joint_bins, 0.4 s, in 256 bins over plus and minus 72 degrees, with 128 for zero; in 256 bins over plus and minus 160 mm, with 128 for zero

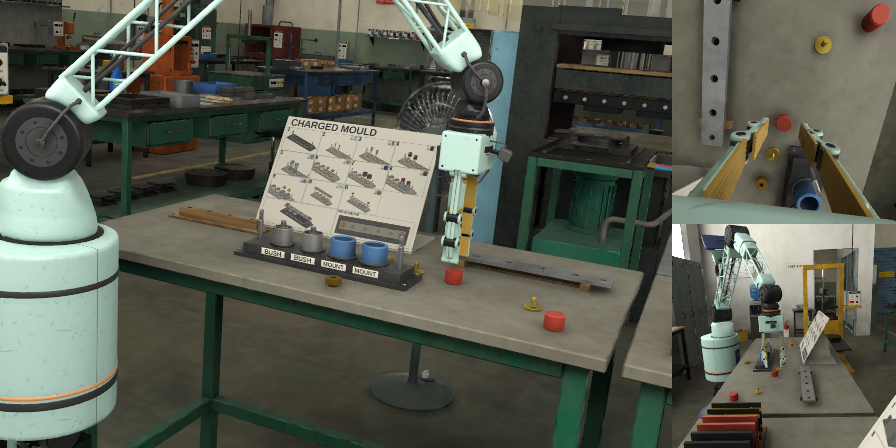R joints 54 40 98 0 42 -145, 497 -647 76, 0 0 -100, -100 -1 0, 61. Torso joints 83. Base. Camera -1044 -1097 481, 88 42 -23, 44 -89 8

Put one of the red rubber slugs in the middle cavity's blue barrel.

128 131 129 128 125 128 89 128 128 128 128
